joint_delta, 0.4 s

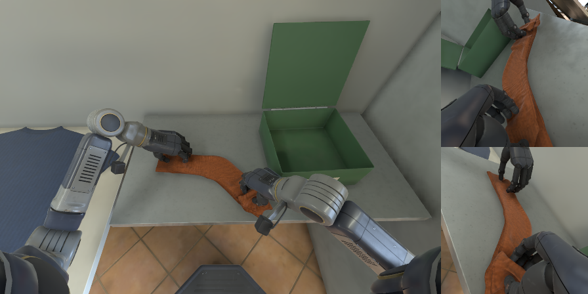R joints 76 39 -107 136 29 -78 19, 338 -91 22, 4 3 -100, 81 58 5, 24, tips 16 35 121, 21 73 124, 4 77 125, -12 74 122, -27 76 110. L joints 50 41 -58 97 71 -89 -65, 467 150 24, 21 -4 -98, -4 100 -5, 43, tips 16 -20 124, 21 -77 125, 4 -78 125, -12 -75 122, -28 -77 109. Torso joints 549. Base. Head 0 52. Camera 108 0 544, 62 0 -78, 0 -100 0

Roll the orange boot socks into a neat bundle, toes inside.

R362580769507727395456521t498481503i500505501m500501501r500503500l500504500 L455596536502583447548516t499509500i500494500m500494500r500491500l500492500 B500500500
